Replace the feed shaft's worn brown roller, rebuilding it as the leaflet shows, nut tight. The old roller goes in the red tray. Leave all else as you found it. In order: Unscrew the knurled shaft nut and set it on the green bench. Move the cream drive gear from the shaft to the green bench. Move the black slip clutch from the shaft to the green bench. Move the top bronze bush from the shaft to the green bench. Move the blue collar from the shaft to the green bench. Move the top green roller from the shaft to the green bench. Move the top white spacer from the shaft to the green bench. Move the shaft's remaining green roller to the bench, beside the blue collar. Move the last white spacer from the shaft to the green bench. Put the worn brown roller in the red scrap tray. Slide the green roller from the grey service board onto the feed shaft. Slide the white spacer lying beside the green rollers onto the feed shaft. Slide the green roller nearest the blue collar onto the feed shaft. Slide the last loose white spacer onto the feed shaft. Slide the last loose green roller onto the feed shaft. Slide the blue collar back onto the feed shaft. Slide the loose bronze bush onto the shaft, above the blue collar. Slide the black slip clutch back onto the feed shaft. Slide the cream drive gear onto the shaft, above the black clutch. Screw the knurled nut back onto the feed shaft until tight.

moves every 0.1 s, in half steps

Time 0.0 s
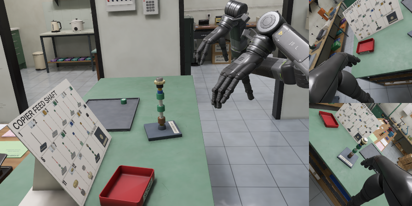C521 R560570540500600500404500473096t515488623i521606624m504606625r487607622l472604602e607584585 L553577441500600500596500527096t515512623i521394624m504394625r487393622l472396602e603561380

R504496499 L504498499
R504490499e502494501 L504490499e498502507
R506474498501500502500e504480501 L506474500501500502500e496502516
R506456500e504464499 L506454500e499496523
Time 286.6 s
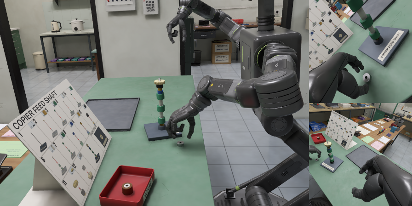C521 R528555596513591460405500469026t515518624i515575625m506544574r490540566l479539559e598541673 L519629487500600500597501477041t515481624i524425626m506425625r490460566l478461560e571563409

L494528501
L496532501
L498528500
L498520500
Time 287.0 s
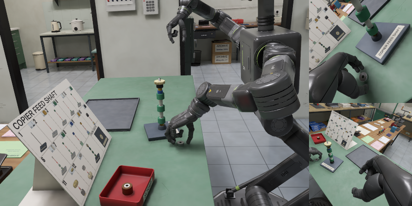C521 R528555596513591460405500469026t515518624i515575625m506544574r490540566l479539559e598541673 L518635487500600500597500477041t515481624i524425626m506425625r490460566l478461560e569564410

L500510500
hold
hold
Lt500498500i500503500m500502500
Lt500492500i500509500m500508500
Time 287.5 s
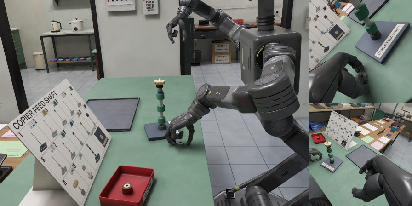C521 R528555596513591460405500469026t515518624i515575625m506544574r490540566l479539559e598541673 L518636488500600500597500477040t515481624i524425626m506425625r490460566l478461560e569565410

Lt500489500i500511500m500511500
Lt500498500i500502500m500501500
Lt500492498i499504499m500503499r500500498l501500499
Lt501488497i499506498m500505498r500500497l501500497
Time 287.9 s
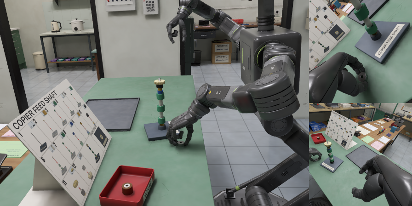C521 R528555596513591460405500469026t515518624i515575625m506544574r490540566l479539559e598541673 L518636488500600500597500477025t515473624i523433625m506432625r490460566l478461559e569565410

Lt501486496i499508498m500507498r500500497
Lt501490498m500504499r500500497l501500497
Lm500504499r500500497
Lr500500497l501500498
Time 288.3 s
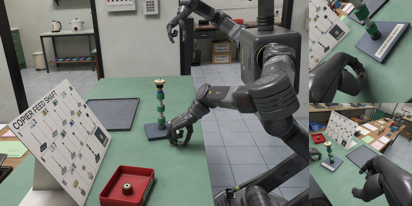C521 R528555596513591460405500469026t515518624i515575625m506544574r490540566l479539559e598541673 L518636488500600500597500477021t515470624i523435625m506434624r490460562l479461556e569565410

Lt501489497m500505499r500500497l500500498
Lt501488497l500500498
L500492500i499507498r500499497l500500498
L500478500i499508498m499506498l500499498
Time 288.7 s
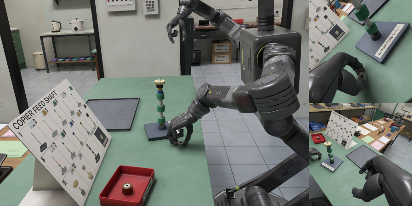C521 R528555596513591460405500469026t515518624i515575625m506544574r490540566l479539559e598541673 L518635487500600500597500477021t515470624i523435625m506434625r490460558l479461553e569565410

L500452500t501488497
L500424502
L499404506t501487496m500505498r500499499l500499499
L494392511e498462502
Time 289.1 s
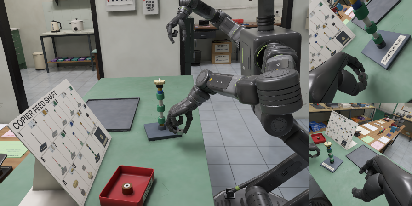C521 R528555596513591460405500469026t515518624i515575625m506544574r490540566l479539559e598541673 L518620488499600501597501477020t515470624i523435625m506435625r490459557l478459551e571562409

L490392519
L485392526i499507498r499499499l500499499
L484396532
L481394533
